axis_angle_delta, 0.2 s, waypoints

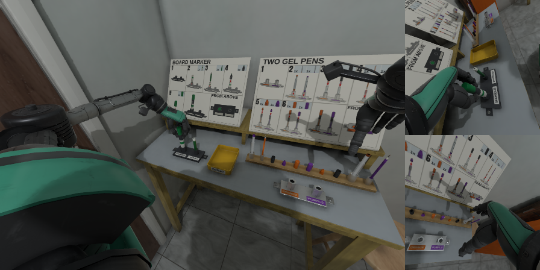R 595 33 227, 0 0 -100, 100 0 0, 96, tips 15 -12 123, 21 106 124, 4 106 125, -13 107 122, -28 104 102. L 421 565 100, -1 1 -100, -69 72 1, 12, tips 14 -34 124, 24 -62 125, 6 -60 125, -10 -40 62, -21 -39 56. Base. Camera 128 65 492, 53 62 -58, 71 -70 -10

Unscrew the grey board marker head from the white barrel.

right position: 0.0 0.0 0.0; rotation: -0.25 -0.94 -0.22 0.1
left position: -0.1 -0.1 0.1; rotation: 0.00 -0.03 1.00 27.0; gripper: 0.0; thumb: 0.4 -2.0 -0.7; index: -0.2 1.1 -0.4; middle: 0.0 0.8 -0.3; ring: 0.0 0.0 -0.3; little: 0.1 0.0 -0.1
base: -0.1 0.0 0.0
